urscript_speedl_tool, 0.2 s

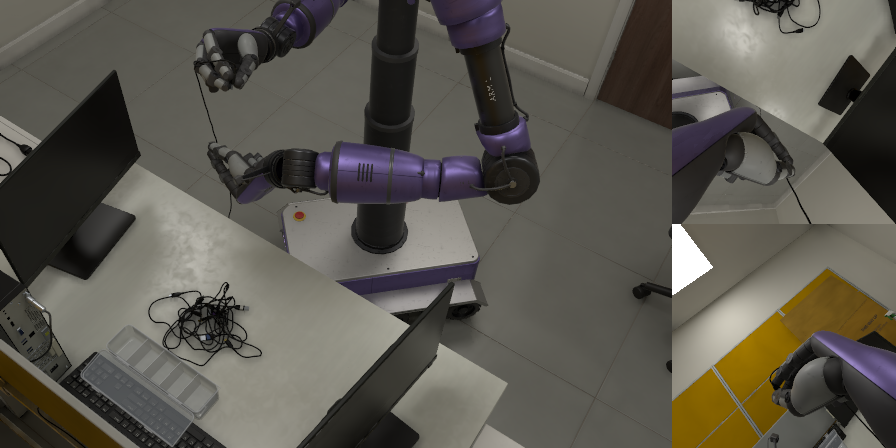R -220 1053 1272, 17 -10 -98, -92 -36 -12, 1, tips 27 66 217, 41 94 220, 11 93 218, -18 74 98, -39 73 89. L -287 1317 1296, -67 0 74, 6 -100 6, 0, tips 26 -72 219, 31 -93 220, 11 -79 110, -18 -75 98, -39 -74 89. Camera 2286, 1 78 63, 100 -2 0

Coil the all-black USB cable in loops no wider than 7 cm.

speedl(in_tool([0.029, 0.004, 0.009, -0.03, -0.04, 0.66]), a=5) # right
rq_move(255) # right
set_thumb([0.000, 0.000, 0.000]) # right
set_index([0.000, 0.000, 0.000]) # right
set_middle([0.000, 0.000, 0.000]) # right
set_ring([0.000, 0.000, 0.000]) # right
set_little([0.000, 0.000, 0.000]) # right
speedl(in_tool([-0.001, -0.015, -0.002, 0.00, 0.00, 0.00]), a=5) # left
rq_move(255) # left
set_thumb([0.000, 0.000, 0.000]) # left
set_index([0.000, 0.000, 0.000]) # left
set_middle([0.000, 0.000, 0.000]) # left
set_ring([0.000, 0.000, 0.000]) # left
set_little([0.000, 0.000, 0.000]) # left
